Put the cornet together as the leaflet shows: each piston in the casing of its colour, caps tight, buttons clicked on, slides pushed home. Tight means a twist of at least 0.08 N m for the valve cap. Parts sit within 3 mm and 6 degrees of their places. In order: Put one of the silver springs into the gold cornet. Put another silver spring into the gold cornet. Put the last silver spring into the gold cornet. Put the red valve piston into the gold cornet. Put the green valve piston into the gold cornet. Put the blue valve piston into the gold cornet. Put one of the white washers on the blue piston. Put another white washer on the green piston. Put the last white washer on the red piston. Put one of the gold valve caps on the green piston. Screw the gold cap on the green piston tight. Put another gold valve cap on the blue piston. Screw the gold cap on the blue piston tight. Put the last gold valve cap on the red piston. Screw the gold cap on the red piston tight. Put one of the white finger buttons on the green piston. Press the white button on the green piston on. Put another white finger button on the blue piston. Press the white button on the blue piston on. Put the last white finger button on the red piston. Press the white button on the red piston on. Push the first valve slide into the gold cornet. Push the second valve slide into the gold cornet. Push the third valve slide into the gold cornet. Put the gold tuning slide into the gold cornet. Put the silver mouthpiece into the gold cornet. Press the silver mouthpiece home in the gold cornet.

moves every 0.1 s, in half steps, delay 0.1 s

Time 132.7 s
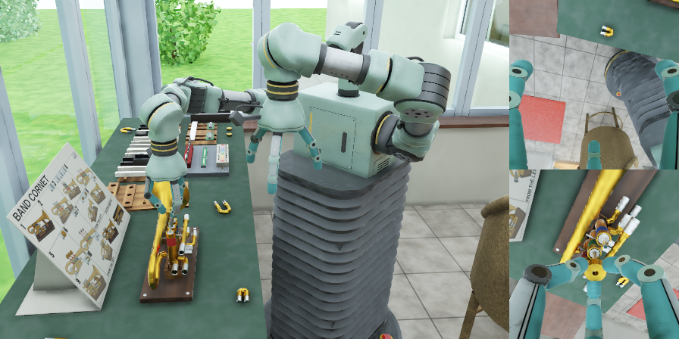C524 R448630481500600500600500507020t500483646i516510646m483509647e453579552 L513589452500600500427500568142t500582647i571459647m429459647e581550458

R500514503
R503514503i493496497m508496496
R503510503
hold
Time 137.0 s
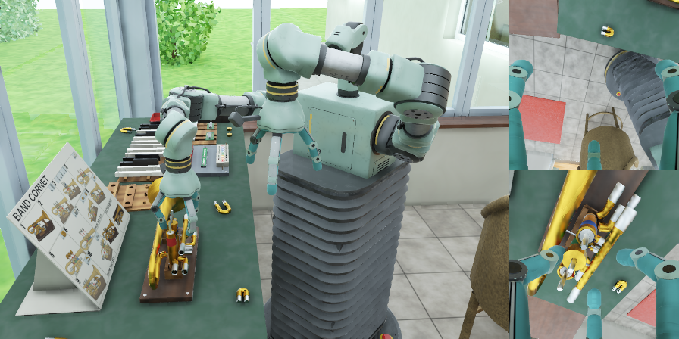C524 R455641482499600499600501507064t500455648i532519646m468519646e450585553 L512589451500600500427500568142t500582647i571459647m429459647e581549458

R472498520t500513498
R461498487t500510498
R473500449
R505500437t500498500
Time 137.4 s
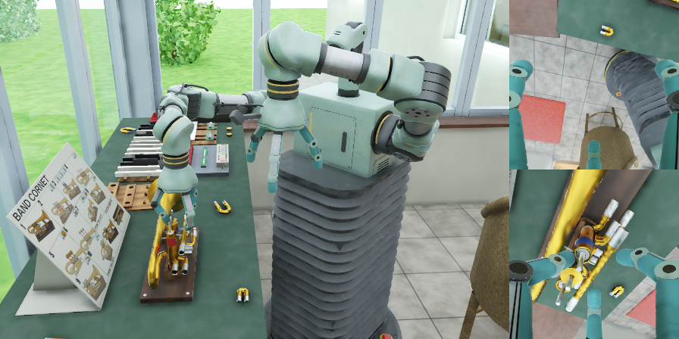C524 R452640486500600500600500506056t500468646i532519646m468519646e448585556 L513589452500600500427500568142t500582647i571459647m429459647e581550458

R538498456t500495501
R546496490t500494501
R531496516
R510496531
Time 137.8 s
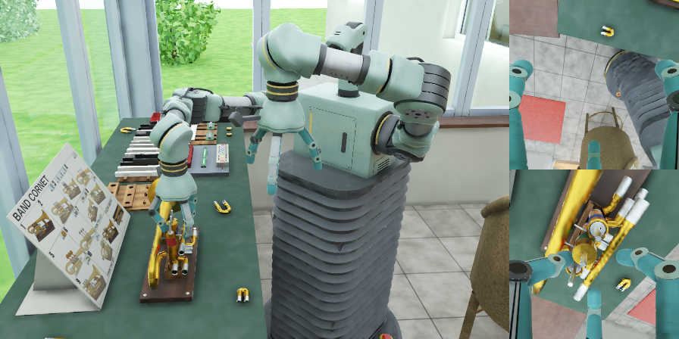C524 R455641477500600500600500506059t500463646i532519646m468519646e454585548 L513589451500600500427500568142t500582647i571459647m429459647e581550458

R501498538t500503500
R501498544t500506500
R507498546t500509499
R497498537t500512499
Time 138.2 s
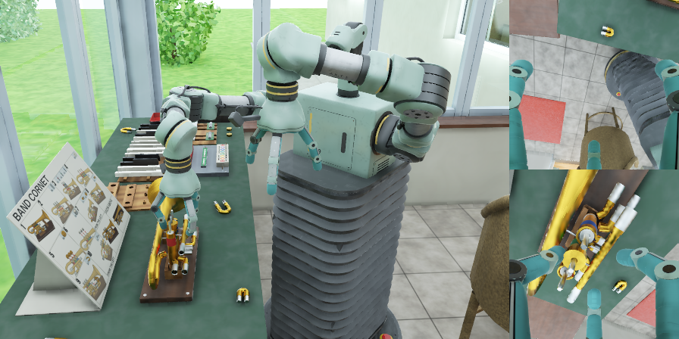C524 R455641482499600500600501507064t500455647i532519646m468519646e450585553 L512589451500600500427500568142t500582647i571459647m429459647e581549458

R472498520t500513498
R461498487t500510498
R473500449
R505500437t500498500
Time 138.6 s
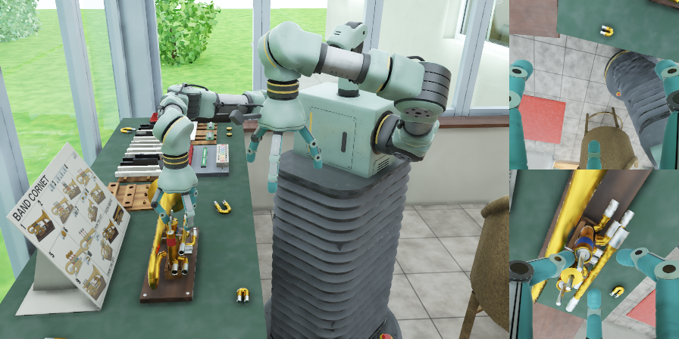C524 R453640486500600500600500506057t500466646i532519646m468519646e449585556 L513589452500600500427500568142t500582647i571459647m429459647e581550458

R538498456t500495501
R545496492t500495501
R529496518
R510496531
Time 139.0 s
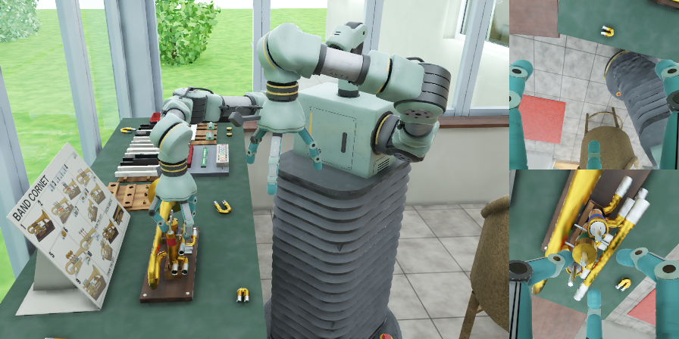C524 R455641477500600500600500506059t500463646i532519646m468519646e454585548 L513589451500600500427500568142t500582647i571459647m429459647e581550458

R501498538
R503498542t500506499
R507498546t500509499
R498498536t500511499
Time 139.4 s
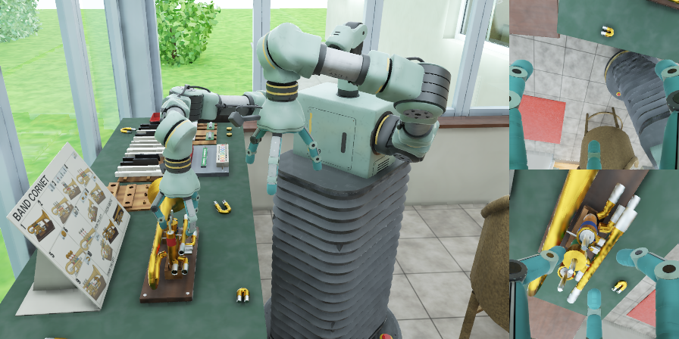C524 R455641482499600500600501507064t500456647i532519646m468519646e450585553 L512589451500600500427500568142t500582647i571459647m429459647e581549458

R473498519t500512498
R461498487
R473500449t500505499
R505498437t500498500
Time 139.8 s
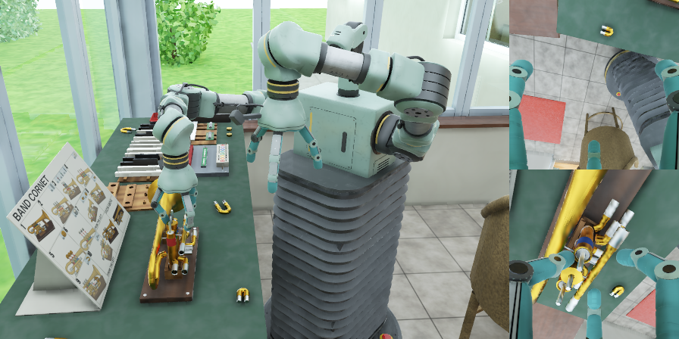C524 R452640486500600500600500506056t500467646i532519646m468519646e449585556 L513589452500600500427500568142t500582647i571459647m429459647e581550458

R538498456t500496501
R546496490t500495501
R529496518
R509496532
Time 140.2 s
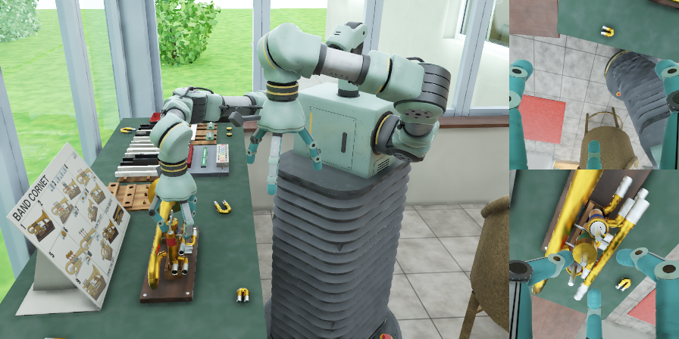C524 R455641477500600500600500506059t500463647i532519646m468519646e454585548 L513589451500600500427500568142t500582647i571459647m429459647e581550458

R501500538
R503500542t500506499
R508498545t500509499
R498498536t500511498
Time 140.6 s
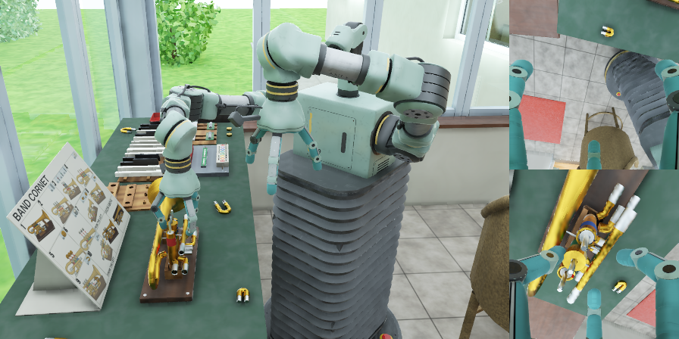C524 R455641482499600500600501507064t500455647i532519646m468519646e450585553 L512589451500600500427500568142t500582647i571459647m429459647e581549458

R473498519t500512498
R461498487t500510498
R471500451
R503498439t500498500
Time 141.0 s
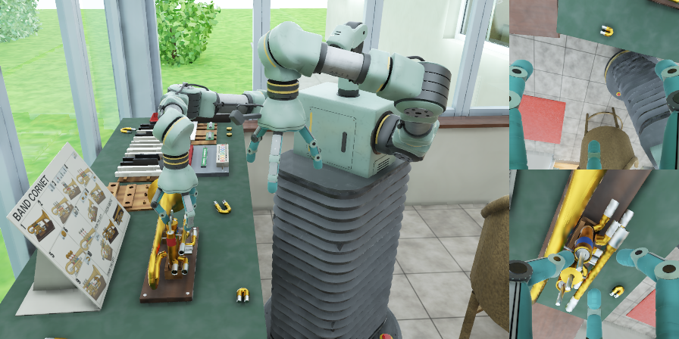C524 R452641486500600500600500506056t500467646i532519646m468519646e449585556 L513589452500600500427500568142t500582647i571459647m429459647e581550458

R538498456t500495501
R546496490
R531496516t500497501
R510496531
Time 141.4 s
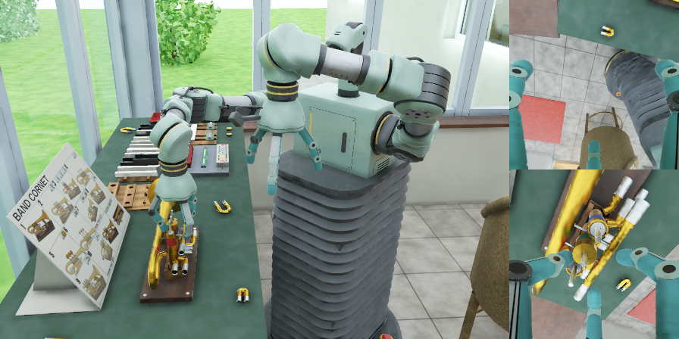C524 R455641477500600500600500506059t500463646i532519646m468519646e454585549 L513589451500600500427500568142t500582647i571459647m429459647e581550458

R501498538
R503498542t500506499
R507498546t500509499
R497498537t500511498
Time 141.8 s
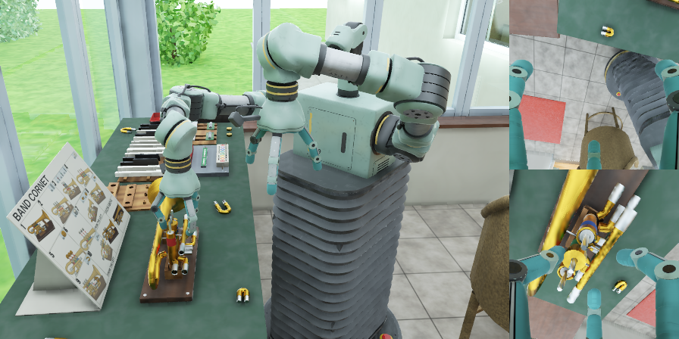C524 R455641482499600500600501507064t500455647i532519646m468519646e451584553 L512589451500600500427500568142t500582647i571459647m429459647e581549458

R473498519t500512498
R461498487t500509498
R473500449t500505499
R492500437t500498501
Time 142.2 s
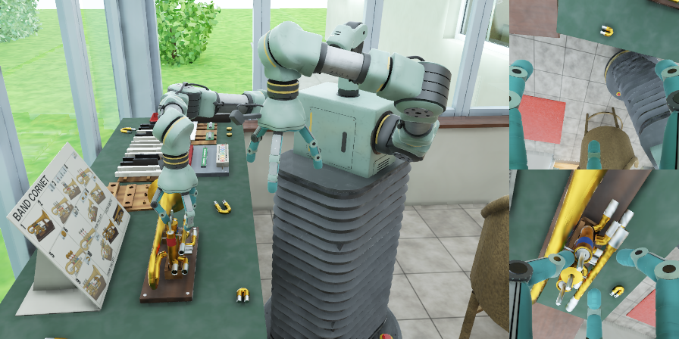C524 R452640486500600500600500506056t500467646i532519646m468519646e449585556 L513589452500600500427500568142t500582647i571459647m429459647e581549458

R504498453t500495501
hold
hold
hold
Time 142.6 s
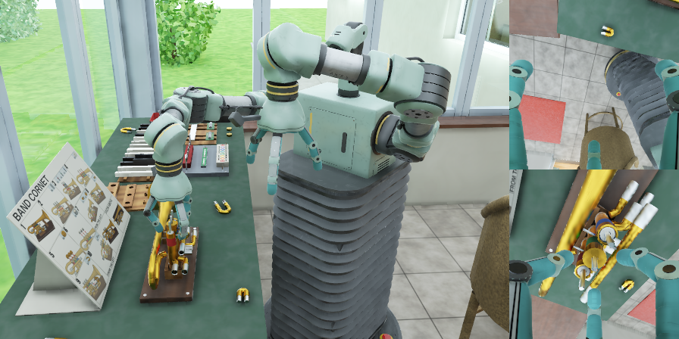C524 R451641477500600500600500506057t500465646i532519646m468519646e454585548 L513589451500600500427500568142t500582647i571459647m429459647e581550458

hold
R523498504
R542498507
R539498516
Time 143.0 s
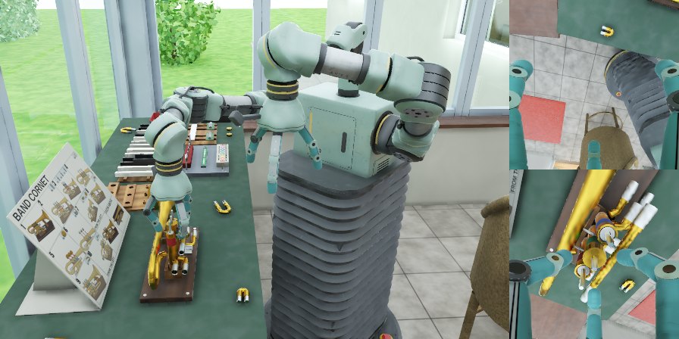C524 R451641477500600500600500506058t500463646i532519646m468519646e454585548 L513589452500600500427500568142t500582647i571459647m429459647e581550458

R520498526
R504498535
R501498541
R504498546t500506499e478512528
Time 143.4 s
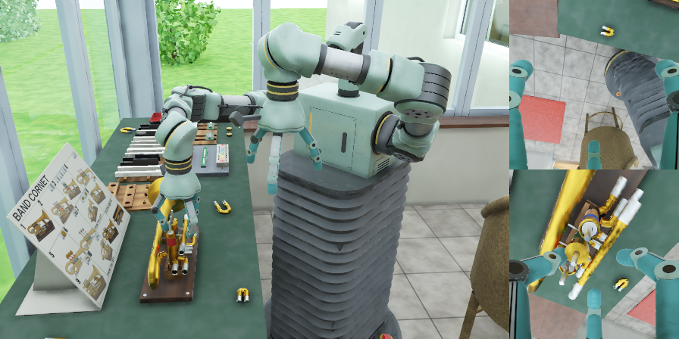C524 R456641479499600499600501507062t500458647i532519646m468519646e452584551 L513589451500600500427500568142t500582647i571459647m429459647e581550458

R506498545t500509499
R485498529t500511499
R463498505t500511499
R465500467501500498500
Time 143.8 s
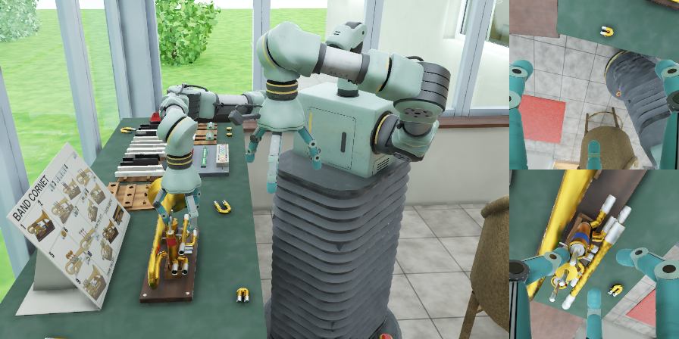C524 R455640486500600499600500507060t500461647i532519646m468519646e448585556 L512589452500600500427500568142t500582647i571459647m429459647e581549458

R486500437t500501500
R522498445t500496500
R545496473
R540496506
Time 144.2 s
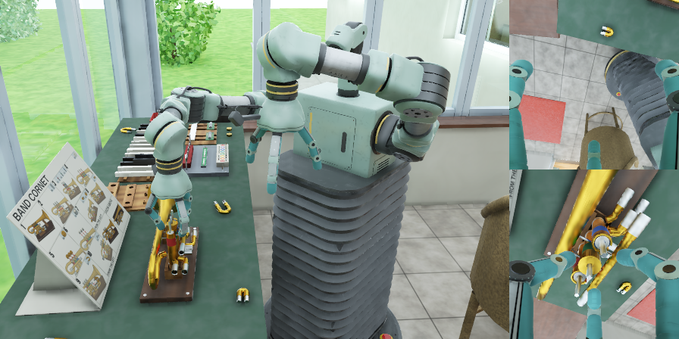C524 R451641479501600500600499507056t500467646i532519646m468519646e453585549 L512589452500600500427500568142t500582647i571459647m429459647e580550458

R520496526
R504498535t500501500
R500500540
R504500544t500507499
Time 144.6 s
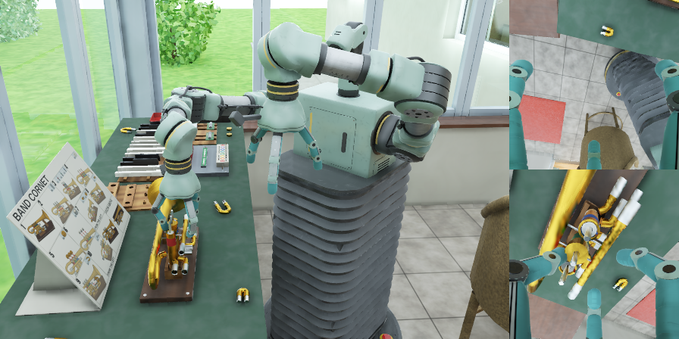C524 R456640479500600499600500507062t500459647i532519646m468519646e452585551 L513589452500600500427500568142t500582647i571459647m429459647e581549458

R505498542t500509499
R485498529t500511499
R465498506t500511498
R464498468
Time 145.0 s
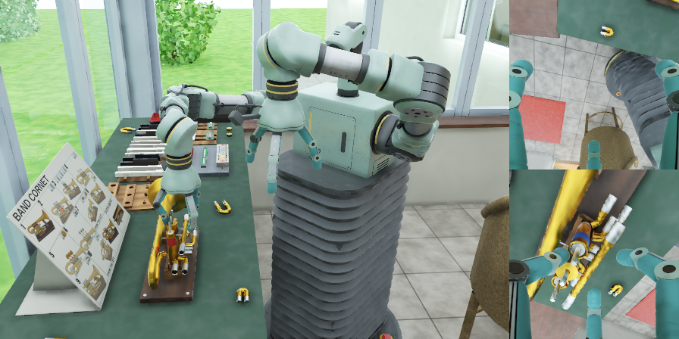C524 R455640486500600500600500507060t500461647i532519646m468519646e448585556 L512589452500600500427500568142t500582647i571459647m429459647e581549458

R486500440t500501500
R522498445t500496501
R546498472
R540496506
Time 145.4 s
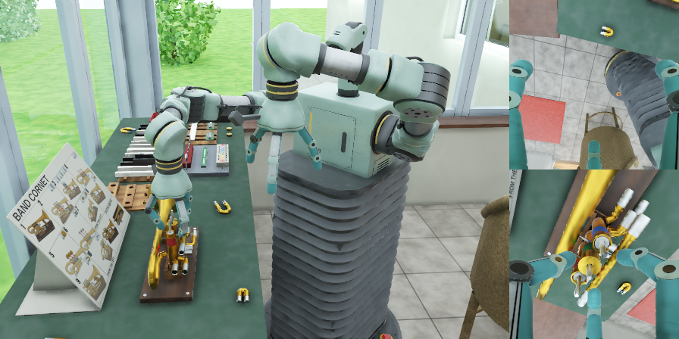C524 R451641479501600500600499507056t500466646i532519646m468519646e453585549 L512589452500600500427500568142t500582647i571459647m429459647e580550458

R520496526t500498500
R504498535
R500498540t500504499
R504498544t500508499
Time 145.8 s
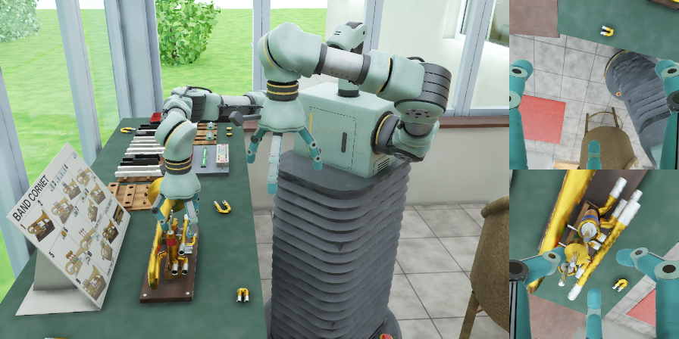C524 R456641480500600500600500507063t500457647i532519646m468519646e452585551 L513589451500600500427500568142t500582647i571459647m429459647e581549458

R505496542t500510499
R486498528t500511498
R463498505t500511498
R465498467
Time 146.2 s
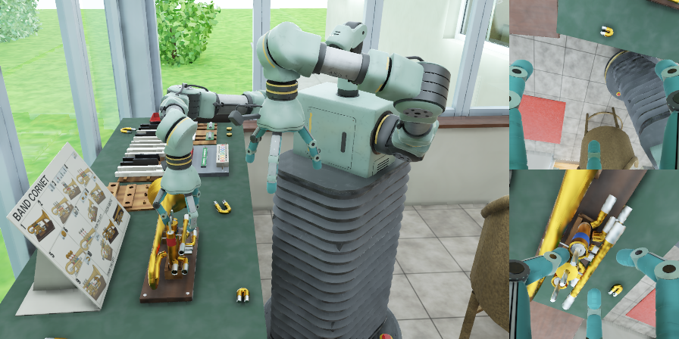C524 R455641486500600500600500507060t500461647i532519646m468519646e448585556 L512589452500600500427500568142t500582647i571459647m429459647e581549458

R485498439t500502500
R518498449t500496501
R537498479t500495501
R535496515
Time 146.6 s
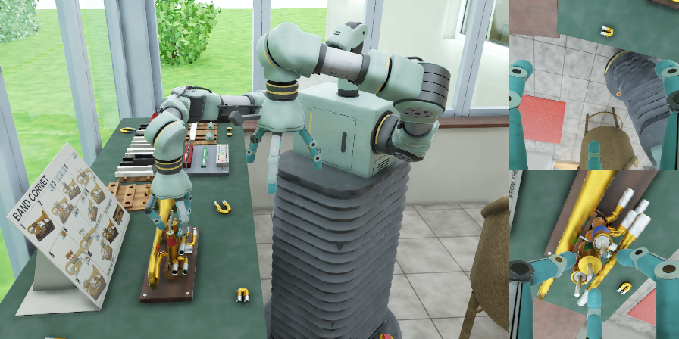C524 R451641479501600500600499507056t500467646i532519646m468519646e453585549 L512589452500600500427500568142t500582647i571459647m429459647e581550458

R519496533
R507496543
R502498547
R484498539t500507499
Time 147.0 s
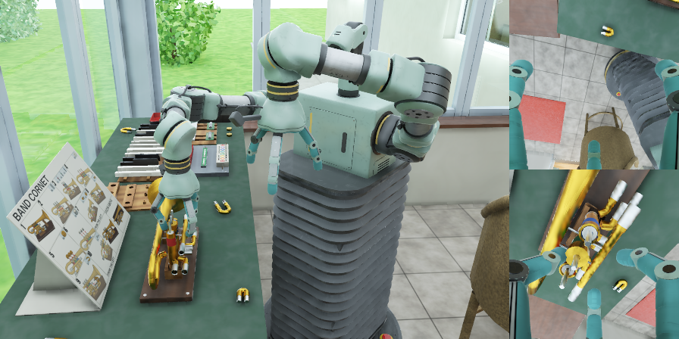C524 R455641480500600499600500508062t500457647i532519646m468519646e451585552 L513589451500600500427500568142t500582647i571459647m429459647e581549458

R467496516t500509499
R468498485t500508499
R482498463t500502500
R506500466t500499500
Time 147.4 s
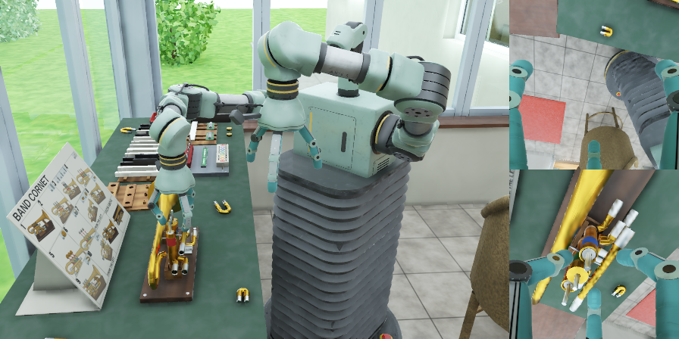C524 R451640484500600500600500507058t500465646i532519646m468519646e449585555 L513589452500600500427500568142t500582647i571459647m429459647e581549458

R522498482t500498500
R533496499t500498500
R532496507
R523496510
